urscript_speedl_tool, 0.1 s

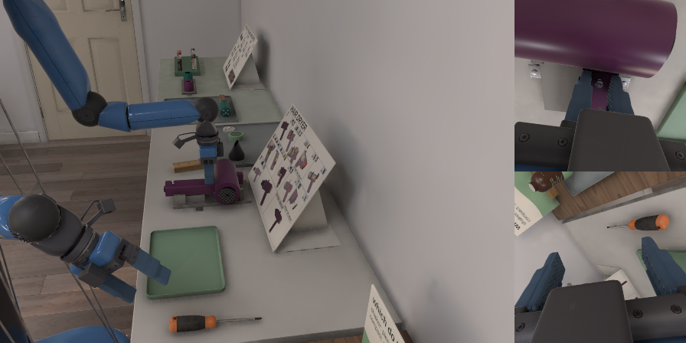R -198 588 626, 69 72 10, -72 65 24, 94. L -143 718 1237, 0 100 -1, 12 -1 -99, 22. Base. Camera 802, 0 49 87, 100 -1 0

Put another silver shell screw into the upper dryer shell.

speedl(in_tool([0.000, 0.000, 0.000, 0.00, 0.00, 0.00]), a=5) # right
rq_move(0) # right
speedl(in_tool([0.004, -0.001, 0.002, 0.00, 0.00, 0.00]), a=5) # left
rq_move(199) # left
set_base([0.000, 0.000, 0.00])
